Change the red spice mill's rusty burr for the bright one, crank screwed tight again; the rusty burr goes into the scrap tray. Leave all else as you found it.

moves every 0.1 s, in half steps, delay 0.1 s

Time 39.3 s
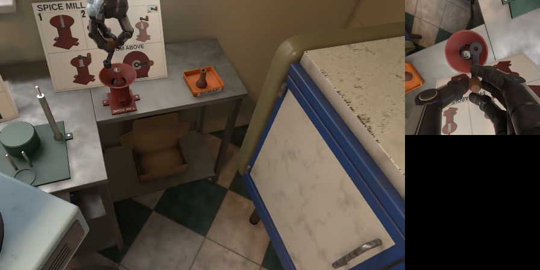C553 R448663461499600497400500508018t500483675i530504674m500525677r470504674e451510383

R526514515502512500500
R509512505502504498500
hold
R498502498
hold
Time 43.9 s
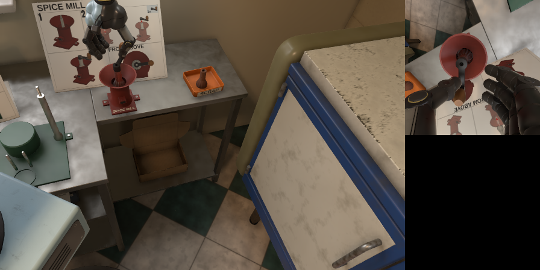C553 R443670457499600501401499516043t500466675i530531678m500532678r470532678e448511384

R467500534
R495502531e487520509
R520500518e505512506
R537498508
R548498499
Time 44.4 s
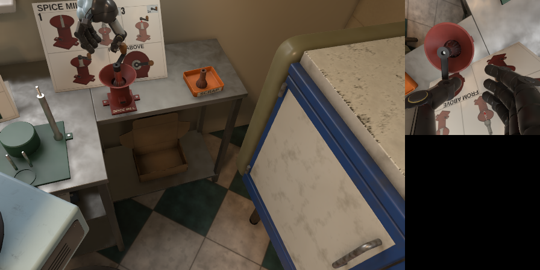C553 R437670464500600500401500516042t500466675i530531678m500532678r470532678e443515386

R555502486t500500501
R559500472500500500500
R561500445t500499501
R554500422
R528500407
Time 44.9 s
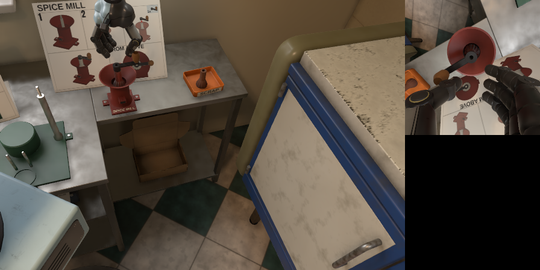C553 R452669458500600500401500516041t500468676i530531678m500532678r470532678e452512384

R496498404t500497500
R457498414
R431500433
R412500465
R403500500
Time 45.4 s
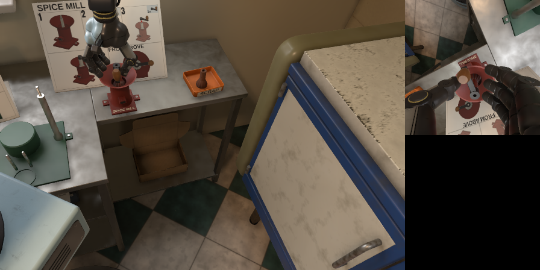C553 R447670435500600501401499516044t500465676i530531678m500532678r470532678e450500377

R409500536t500501500
R424502564t500502500e444530520
R451500586t500503500e462542524
R476502595e489548527
R514500595t500504500
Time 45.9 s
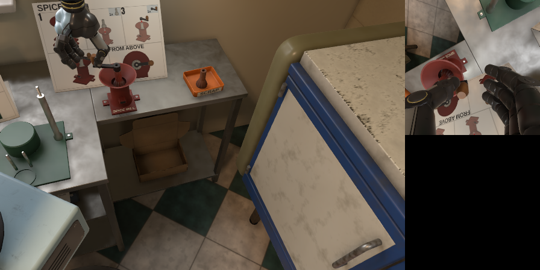C553 R426670446500600500401500516045t500463676i530531678m500532678r470532678e435506381

R547500586
R576500558t500503499
R593500528
R597500490
R590500458
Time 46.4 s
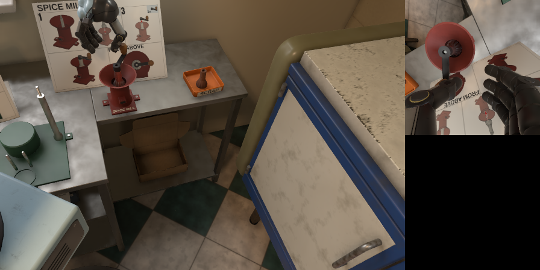C553 R440670465500600499401500516040t500468676i530531678m500532678r470532678e445516386

R571500430t500498500
R545500411
R512500402t500497501
R480498404t500497501
R446500421t500497501
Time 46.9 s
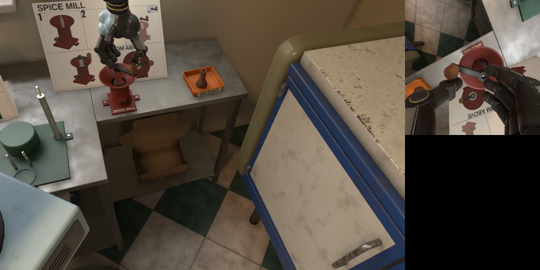C553 R455670446500600501401499516040t500468675i530531678m500532678r470532678e455506380

R420500446t500497501e437476491
R408500482
R403500514
R416500547
R433500573t500502499
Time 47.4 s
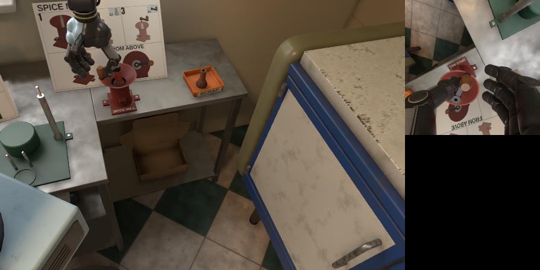C553 R435670436500600501401500516045t500464677i530531678m500532678r470532678e440501378

R463500592
R492502597t500504499
R530502591t500504499
R560500576t500504499
R585500545t500503499e547522511
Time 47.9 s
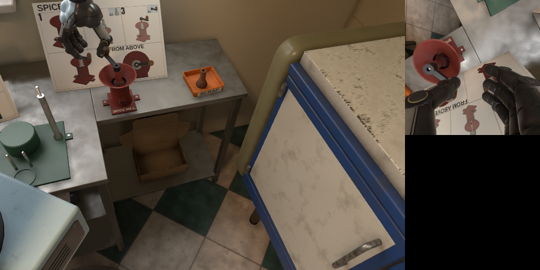C553 R428670459500600499401500516044t500465676i530531678m500532678r470532678e437513385

R596500512
R594500476
R585500445
R560500421t500498501
R532500406
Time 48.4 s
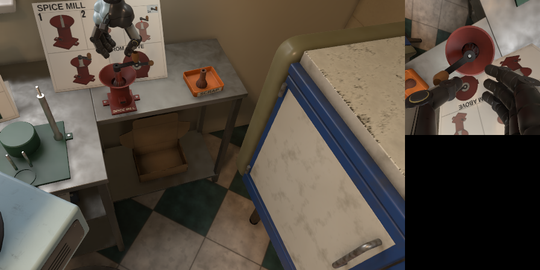C553 R451670459500600500401500516040t500469675i530531678m500532678r470532678e451513384

R496498404t500497501
R466498409t500497501
R434500430
R413500459t500498501
R403500498
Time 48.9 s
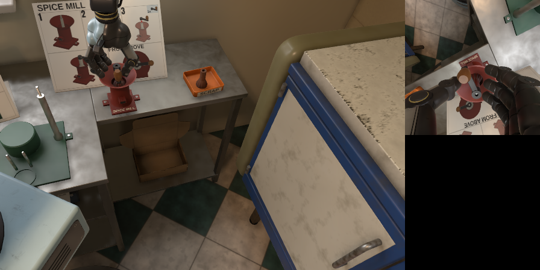C553 R448670436500600501401499516043t500466676i530531678m500532678r470532678e450501378

R406500528
R424500560e444528518
R444500582t500502499
R476502595
R508502598
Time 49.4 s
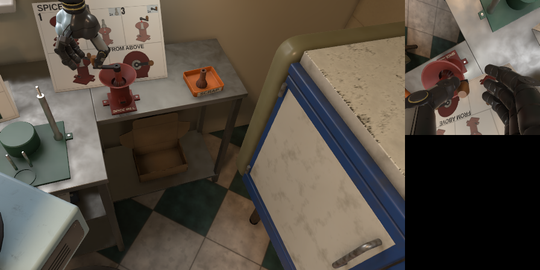C553 R427670445500600500401500516045t500463677i530531678m500532678r470532678e434506381

R545500584t500503499
R569500563t500503499
R580500532
R577500506
R563500487
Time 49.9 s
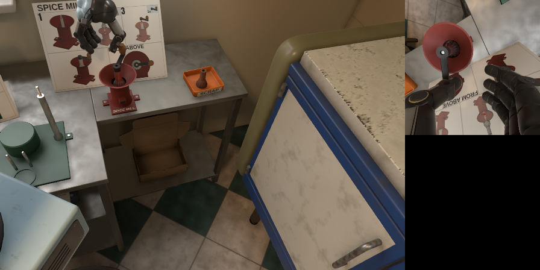C553 R438670464500600499401500516041t500468675i530531678m500532678r470532678e443516387

R548500479t500499500
R536500478
R528500477t500497501
R520502482t500496501
R516502484t500494501
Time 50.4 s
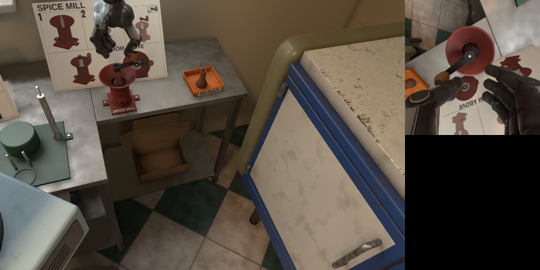C553 R450670460500600500401500516038t500470675i530531678m500532678r470532678e450513385

Rt500493502
Rt500492502
Rt500491502
Rt500490502
Rt500488502i500501500
R502500504t500484502i500505500m500504500r500504500
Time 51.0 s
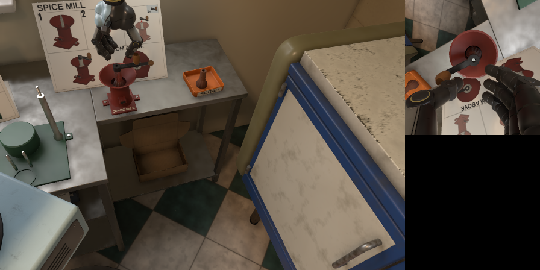C553 R451670458500600500401500516038t500471675i530531678m500532678r470532678e451512384

R497494508t500478501i500508500m500507500r500507500
R497482506t500475500i500510500m500510500r500510500
R502464502t500474499i500510500m500510500r500510500
R506446497t500478499e496464480
R505432491t500483499
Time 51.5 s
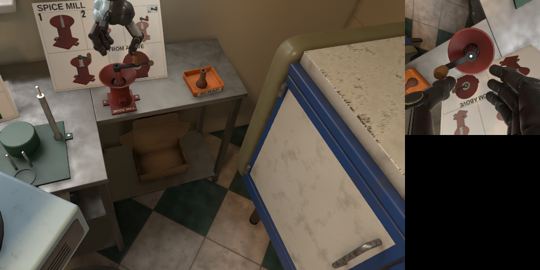C553 R450666460500600500401500516066t500452676i530541678m500541678r470541678e451510383

R508424477t500498500r500502500
R514424460t500510500
R519442452t500513501
R518464456t500511500
R509486475
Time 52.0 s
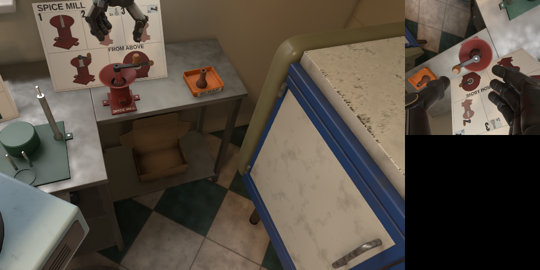C553 R454648452500600501401500516076t500446676i530545678m500545678r470545678e452494373

hold
hold
hold
hold
hold
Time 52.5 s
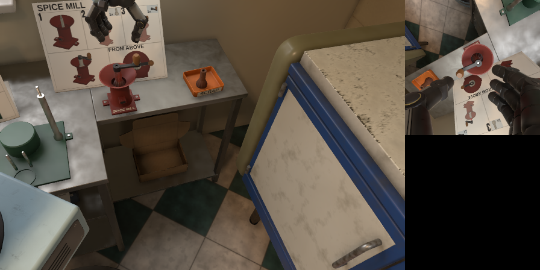C553 R455646449500600500401500516070t500451676i530545678m500545678r470545678e453492371

hold
hold
hold
hold
hold
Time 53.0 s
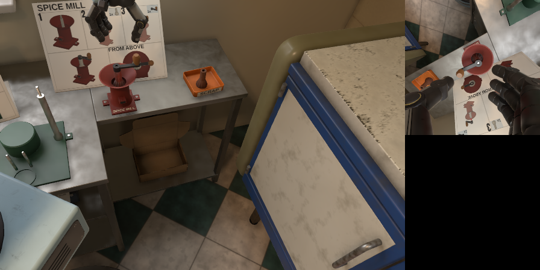C553 R455646449500600500401500516070t500452676i530545678m500545678r470545678e453492371

hold
hold
hold
hold
hold
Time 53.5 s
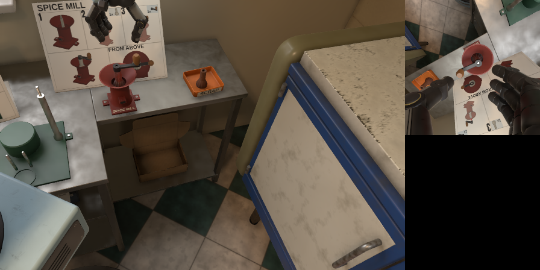C553 R455646449500600500401500516070t500452676i530545678m500545678r470545678e453492371

done
